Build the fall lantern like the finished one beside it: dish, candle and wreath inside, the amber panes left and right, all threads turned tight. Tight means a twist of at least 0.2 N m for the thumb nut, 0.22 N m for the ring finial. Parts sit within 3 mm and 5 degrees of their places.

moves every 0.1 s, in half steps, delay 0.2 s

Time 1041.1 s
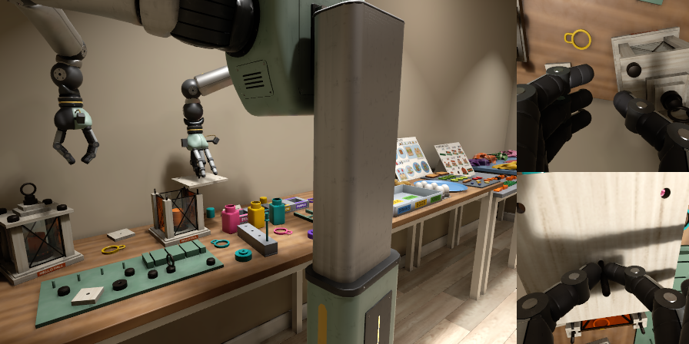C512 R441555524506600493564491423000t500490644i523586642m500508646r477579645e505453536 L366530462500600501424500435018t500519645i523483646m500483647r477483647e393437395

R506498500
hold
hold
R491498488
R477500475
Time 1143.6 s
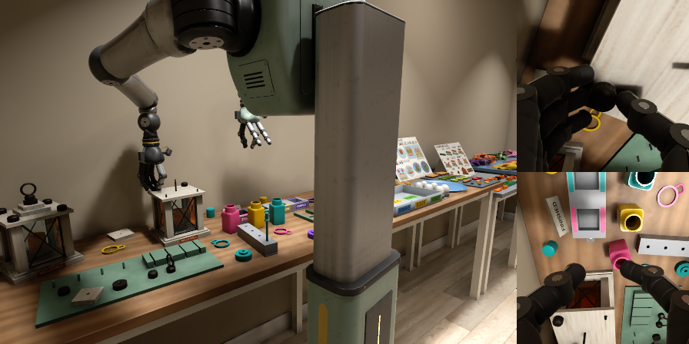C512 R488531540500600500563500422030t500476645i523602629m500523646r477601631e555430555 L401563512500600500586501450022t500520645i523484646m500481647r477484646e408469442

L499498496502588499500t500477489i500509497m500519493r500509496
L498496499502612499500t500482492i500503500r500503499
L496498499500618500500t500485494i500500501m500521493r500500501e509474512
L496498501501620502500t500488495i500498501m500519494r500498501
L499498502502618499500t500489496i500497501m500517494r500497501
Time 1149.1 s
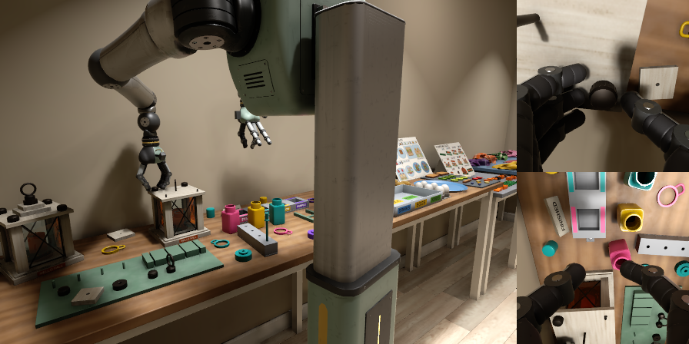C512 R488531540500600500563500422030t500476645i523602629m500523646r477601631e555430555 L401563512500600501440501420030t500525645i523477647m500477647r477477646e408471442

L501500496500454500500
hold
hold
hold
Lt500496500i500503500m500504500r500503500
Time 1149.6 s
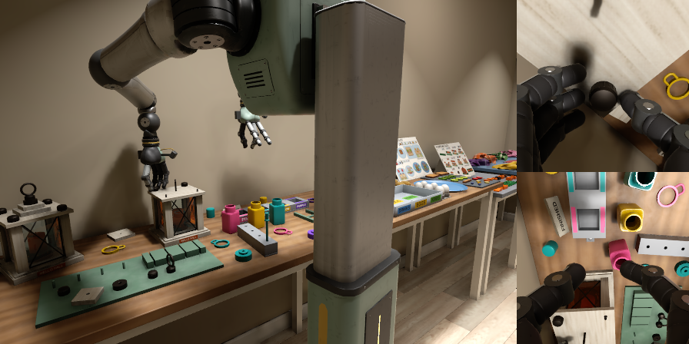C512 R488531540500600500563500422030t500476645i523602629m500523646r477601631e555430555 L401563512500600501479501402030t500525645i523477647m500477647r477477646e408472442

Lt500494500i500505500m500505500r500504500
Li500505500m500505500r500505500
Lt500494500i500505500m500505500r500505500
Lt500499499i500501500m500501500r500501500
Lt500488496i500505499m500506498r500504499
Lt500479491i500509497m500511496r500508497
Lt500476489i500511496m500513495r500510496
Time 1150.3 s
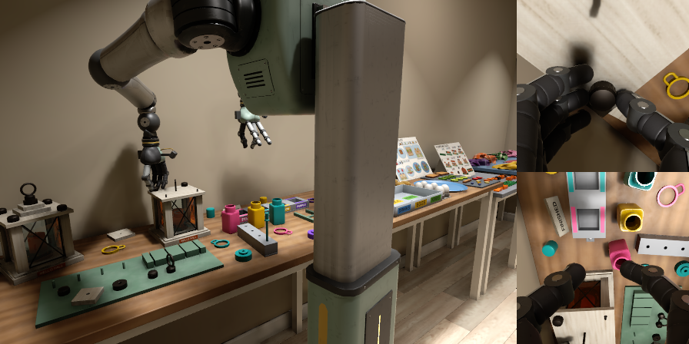C512 R488531540500600500563500422030t500476645i523602629m500523646r477601631e555430555 L401563512500600501478501402022t500520645i523483647m500481647r477483646e408472442

L502498499500526500500t500480490i500507497r500507497e505478511
L502498501500572500500t500483493i500504499m500516495r500504499e506454515
L503498503502604499500t500487495i500500501r500500501
L503498503502616499500t500489496i500499501m500516495
L504500501500618500500m500515496r500498501e510470516
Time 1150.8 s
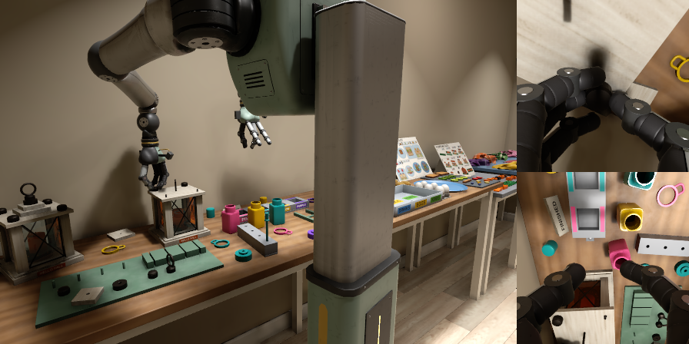C512 R488531540500600500563500422030t500476645i523602629m500523646r477601631e555430555 L401563512500600501438500421018t500515643i523493643m500479647r477492643e408465443

L504500501500620500500t500491497i500498501m500512497
L504500501500618500500t500492498i500497501m500511497r500497501
L506500500500618500500t500494498i500497501
L506500498500620500500t500494498m500510497r500497501
L506500498500618500500t500495498i500498500m500511496
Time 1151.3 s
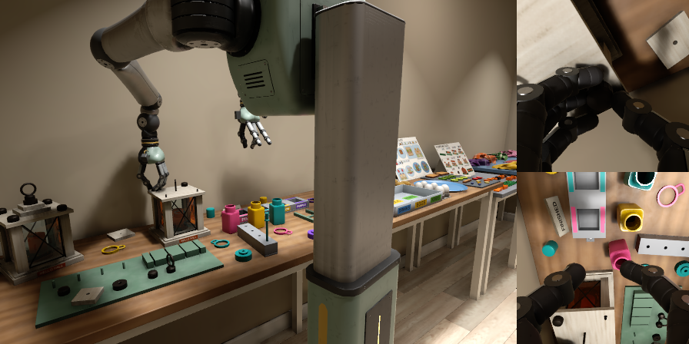C512 R488531540500600500563500422030t500476645i523602629m500523646r477601631e555430555 L400563513499600501402499518019t500516644i523490645m500479647r477489645e409457446

L504500499500620500500i500498500
L503500497499620498500e512490513
L503500497499616498500t500493498e509498510
L503502497500616500500t500491497i500501500m500512496r500501500e506498509
L503500497500618500500t500490497e502500506
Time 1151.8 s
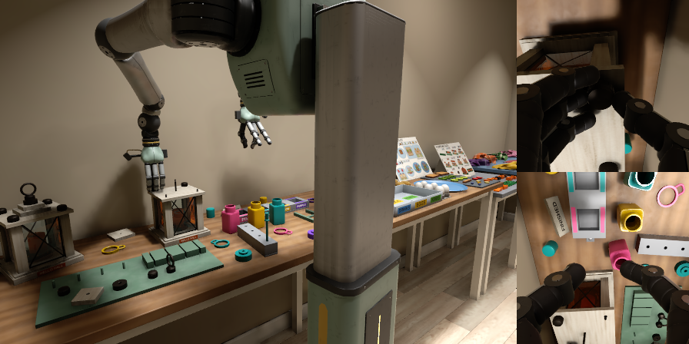C512 R489531540500600500563500422030t500476645i523602629m500523646r477601631e555430555 L401563513500600501471499596020t500517645i523488645m500480647r477487645e411452448

L503500495500618500500i500502500e501504504
L503500495500616500500m500513496e503508503
L503500495500616500500t500492497e503508503
L500500494500616500500t500493498i500499500m500510497e505508505
L500500494500618500500t500495498r500499500
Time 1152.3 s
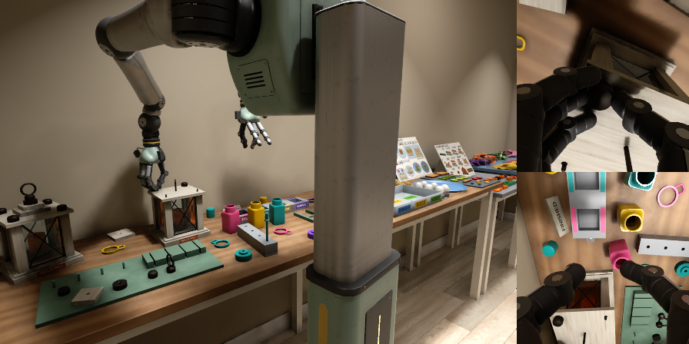C512 R489531541500600500563500422030t500476645i523602629m500523646r477601631e555431555 L402563513500600501571500571019t500516644i523490645m500479647r477488645e411452448

L500502494500592500500
L501502496500548500500t500496498i500499500r500498500
Lt500495499m500511497
L499500496t500494498m500512496r500501500
Lt500492498i500501500m500513496
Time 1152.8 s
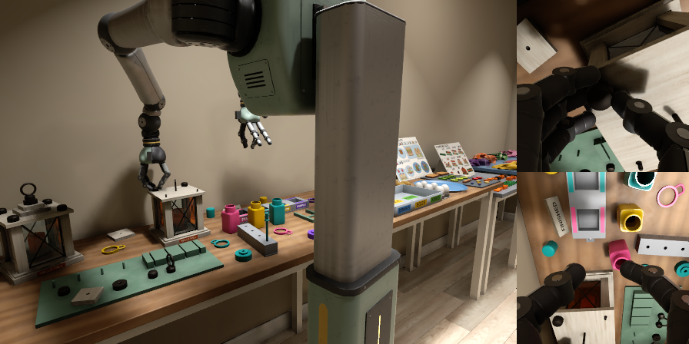C512 R489531540500600500563500422030t500476645i523602629m500523646r477601631e555430555 L402563512500600501599500514019t500516644i523488645m500480647r477487645e412449449

Lt500496499m500506498r500501500
Lt500500499i500501500m500499500r500499500
Lt500501500i500499500r500498500
Li500498500m500499500r500498500
Lt500501500i500497500m500499500r500498500
Lt500502500i500497500m500499500r500498500
Lt500505500i500495500m500495500r500495500
Lt500505500m500496500
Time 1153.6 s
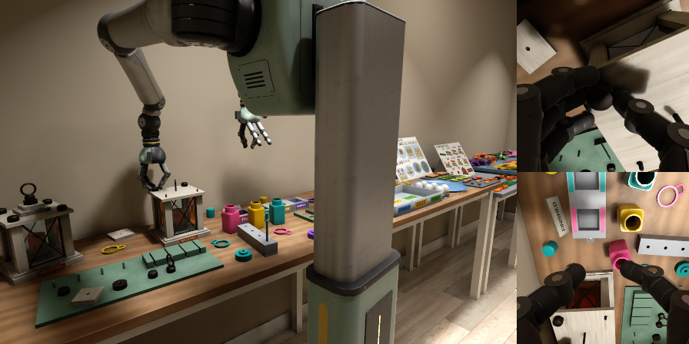C512 R488531541500600500563500422030t500476645i523602629m500523646r477601631e555430555 L402563512500600501599500515023t500518645i523487645m500478647r477486645e412449449

Lt500505500m500498500
Lt500503500i500496501m500501500r500497501
L501496498i500496501m500503499r500497501
L501494498i500496501r500497501
L502492499500476500500i500497501
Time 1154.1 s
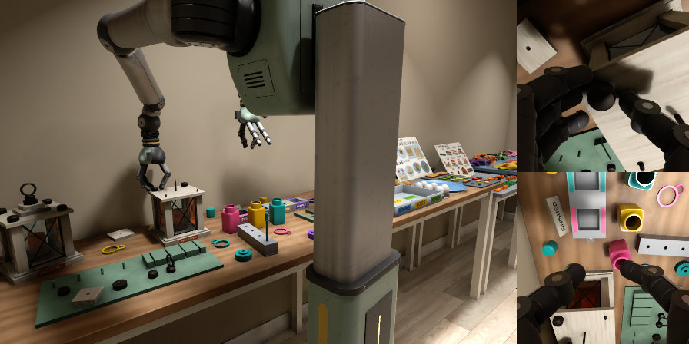C512 R488531540500600500563500422030t500476645i523602629m500523646r477601631e555430555 L401563512500600501599500515031t500524645i523481646m500475647r477480646e412449449

L502494499500430500500m500501500r500498501e490536492
L501498498500398500500
L499500496500388500500i500499500
L499500498500388500500
L499500498500386500500
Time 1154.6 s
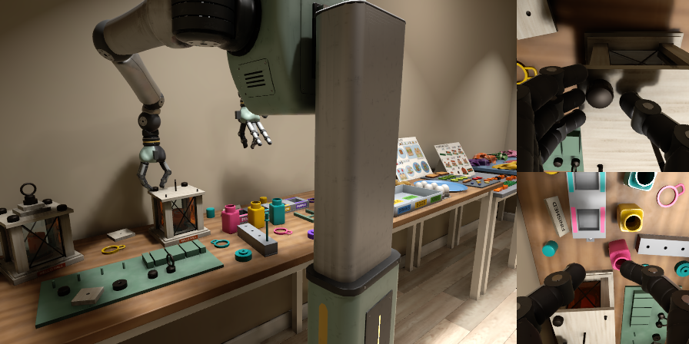C512 R488531540500600500563500422030t500476645i523602629m500523646r477601631e555430555 L401562513500600501570499571029t500524645i523478646m500477647r477478647e409455446

L497498497500388500500
L497498497500386500500
L497498495500388500500e501524502
L496498493500388500500
L497498490500388500500e499520496
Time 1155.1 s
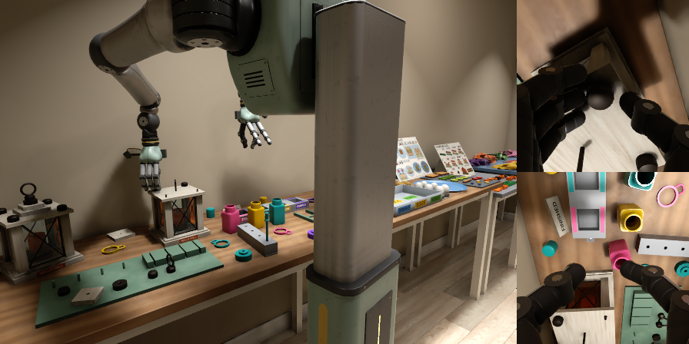C512 R488531540500600500563500422030t500476645i523602629m500523646r477601631e555430555 L400563513500600501472499596029t500524645i523478646m500477647r477478647e408463444

L498502486500388500500e498508501
L501504487500412500500e500502500
L500506492500456500500e503504503
hold
L501502498
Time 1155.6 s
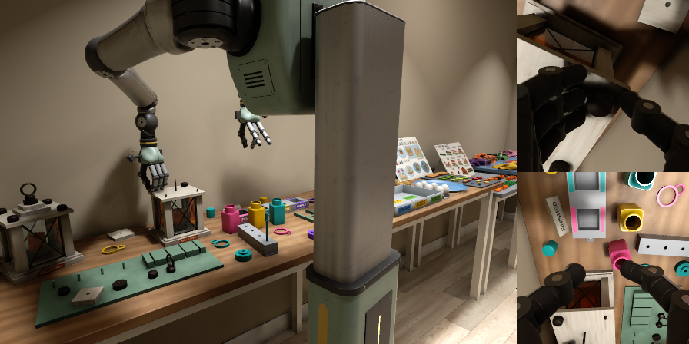C512 R488531540500600500563500422030t500476645i523602629m500523646r477601631e555430555 L400564511500600501411499545029t500524645i523478646m500477647r477478647e407465441

hold
hold
L501498498
L501496498
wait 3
L503496495
hold
hold
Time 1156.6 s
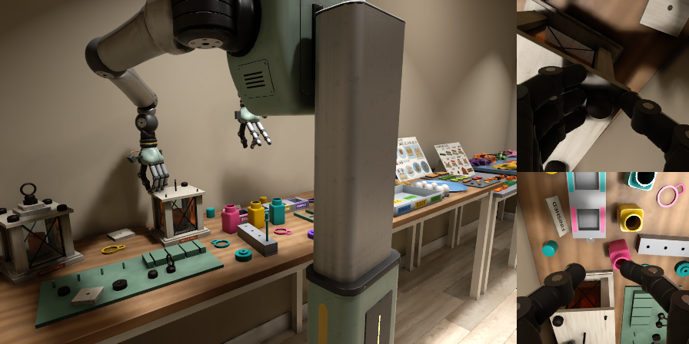C512 R488531540500600500563500422030t500476645i523602629m500523646r477601631e555430555 L400564511500600501411499545029t500524645i523478646m500477647r477478647e407465442

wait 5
L501500498
hold
hold
hold
Lt500497500i500503500m500503500r500504500
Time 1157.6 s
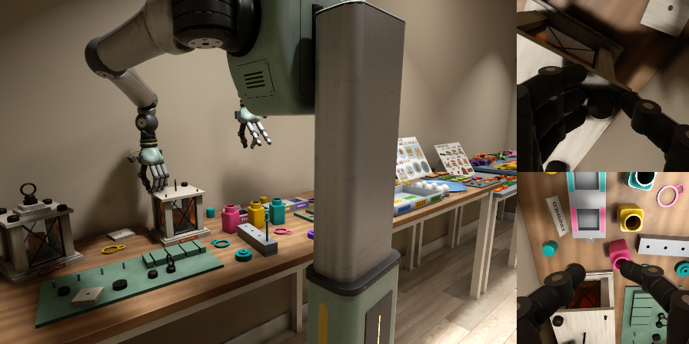C512 R488531540500600500563500422030t500476645i523602629m500523646r477601631e555430555 L400564511500600501411499545029t500524645i523478646m500477647r477478647e407465441

Lt500496500i500504500m500505500r500506500
Lt500496500i500504500
Lt500496500i500504500m500505500r500506500
Lt500496500i500504500m500505500r500506500
Lt500496500i500504500m500501500r500506500
Lt500496500i500504500r500506499
Lt500501500i500504500m500499499r500501499
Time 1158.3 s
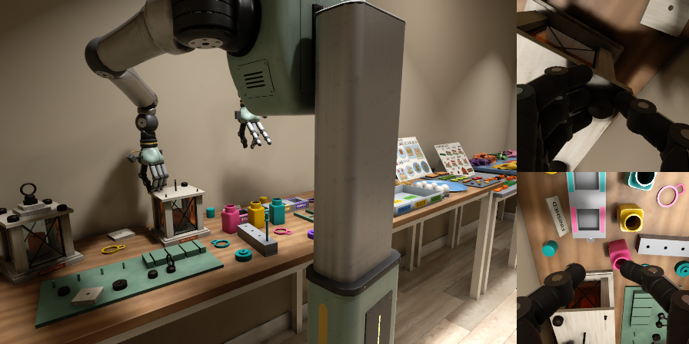C512 R488531540500600500563500422030t500476645i523602629m500523646r477601631e555430555 L400564511500600501411499545019t500519645i523483646m500482647r477486647e407465441

Li500504500
Li500504500
Li500504500r500501500
Li500505500
Li500505500
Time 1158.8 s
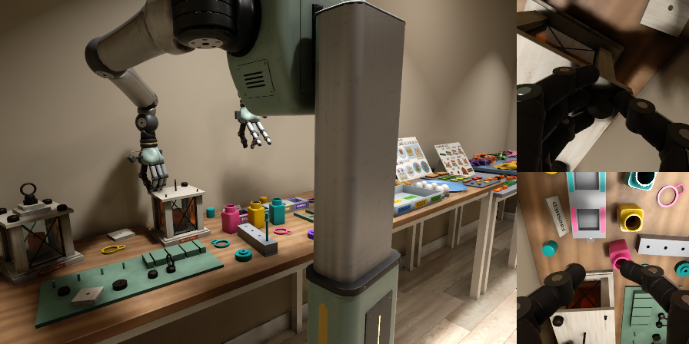C512 R488531541500600500563500422030t500476645i523602629m500523646r477601631e555430555 L400564511500600501411499545021t500519645i523489646m500481646r477486647e407465441

Li500505500
Lt500495499i500501499m500502500r500503499
Lt500487495i500504497m500506498r500508497
Lt500485494i500505497m500508498r500509497
Lr500509497
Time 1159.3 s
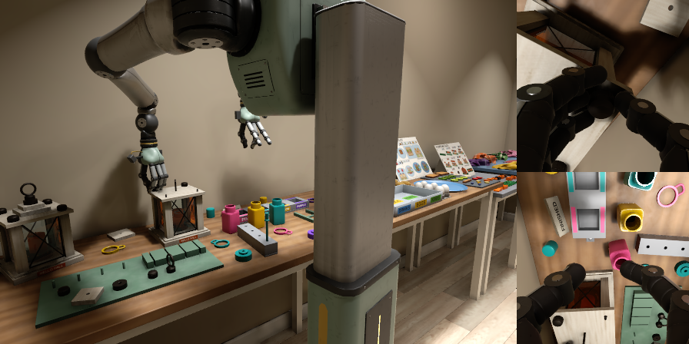C512 R488531540500600500563500422030t500476645i523602629m500523646r477601631e555430555 L400564511500600501411499545019t500518645i523494646m500481646r477487647e407465441

Lt500485494i500505498m500510497r500511496
Lt500482492i500505498m500512496r500513495
Lt500480491i500505498m500513496r500514495
Lt500479490i500505498m500514495r500515494
Lt500477488i500505498m500516494r500517493
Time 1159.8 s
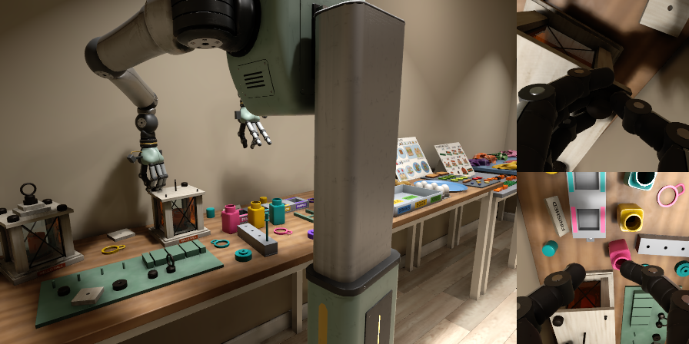C512 R488531540500600500563500422030t500476645i523602629m500523646r477601631e555430555 L400564511500600501411499545015t500515644i523501643m500482646r477488647e407465441

Lt500474485i500505497m500518493r500519491
hold
Lt500473485i500503498m500520492r500520490
L503498497500498500500t500474486
hold
